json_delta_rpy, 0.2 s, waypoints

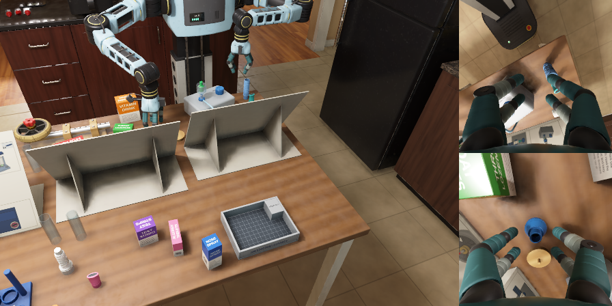R 490 -359 925, 0 0 -100, -89 46 0, 52, tips 18 -34 131, 19 34 131, -19 34 131, -19 -34 131. L 341 77 1011, 0 0 -100, 52 86 0, 34, tips 19 25 131, 19 -25 131, -19 -25 131, -19 25 130. Base. Camera 1576 -543 1731, -68 32 -66, 40 91 3

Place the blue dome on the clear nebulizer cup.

{"right": {"position": {"x": -1.0, "y": -1.1, "z": -39.3}, "rotation": {"roll": 0.0, "pitch": -0.1, "yaw": 0.0}, "grip": 0.44, "thumb": {"thumb_x": 0.0, "thumb_y": 1.4, "thumb_z": 0.7}, "index": {"index_x": 0.0, "index_y": -0.4, "index_z": 0.7}, "middle": {"middle_x": 0.0, "middle_y": -0.4, "middle_z": 0.7}, "ring": {"ring_x": 0.0, "ring_y": 0.4, "ring_z": 0.7}}, "left": {"position": {"x": 0.4, "y": 0.1, "z": -0.2}, "rotation": {"roll": 0.4, "pitch": -0.2, "yaw": 0.2}, "grip": 0.32, "thumb": {"thumb_x": -0.8, "thumb_y": 0.8, "thumb_z": 0.3}, "index": {"index_x": 0.0, "index_y": -0.1, "index_z": -0.1}, "middle": {"middle_x": 0.0, "middle_y": 0.3, "middle_z": 0.0}, "ring": {"ring_x": 0.0, "ring_y": -0.3, "ring_z": 0.0}}, "base": {"forward": -0.1, "left": -0.1, "turn_left": 0.0}}
